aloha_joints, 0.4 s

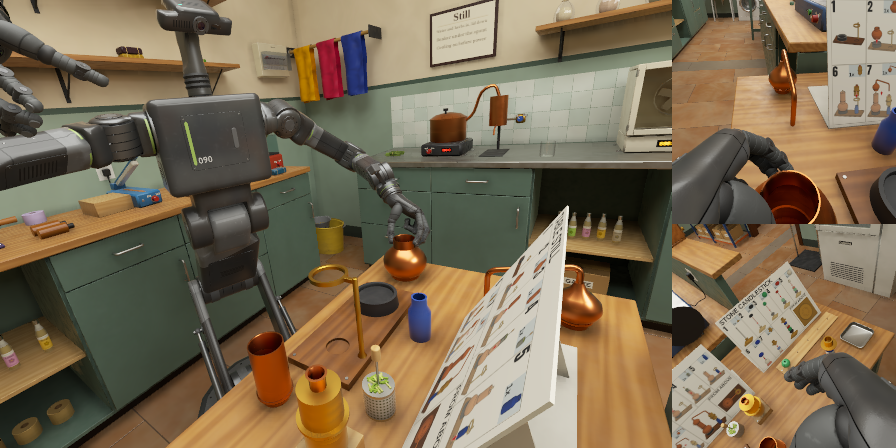R joints 77 55 -29 110 76 -99 103, 474 -253 502, 29 72 -63, 75 -58 -31, 96, tips 15 -12 123, 21 106 124, 4 106 125, -13 107 122, -28 104 102. L joints -22 58 4 119 37 -39 74, 407 346 103, 30 -52 -80, -86 -50 0, 51, tips 15 -12 125, 24 -78 125, 7 -78 125, -10 -41 57, -21 -41 52. Torso joints 341. Base. Camera 992 -218 446, -81 49 -33, 55 83 -11
[-0.386, 1.018, 0.078, 2.078, 0.647, -0.678, 1.289, 0.53, 0.015, -0.012, 0.125, 0.024, -0.078, 0.125, 0.007, -0.078, 0.125, -0.010, -0.041, 0.057, -0.021, -0.041, 0.052, 1.350, 0.964, -0.498, 1.916, 1.321, -1.736, 1.798, 1.00, 0.015, -0.012, 0.123, 0.021, 0.106, 0.124, 0.004, 0.106, 0.125, -0.013, 0.107, 0.122, -0.028, 0.104, 0.102, 0.341, 0.000, 0.000, 0.000]

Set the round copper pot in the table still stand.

[-0.268, 1.063, 0.053, 2.179, 0.654, -0.834, 1.383, 0.38, 0.018, -0.040, 0.119, 0.023, -0.064, 0.123, 0.006, -0.064, 0.121, -0.010, -0.043, 0.056, -0.021, -0.042, 0.051, 1.352, 0.964, -0.498, 1.914, 1.321, -1.737, 1.797, 1.00, 0.015, -0.012, 0.123, 0.021, 0.106, 0.124, 0.004, 0.106, 0.125, -0.013, 0.107, 0.122, -0.028, 0.104, 0.102, 0.341, 0.000, 0.000, 0.000]
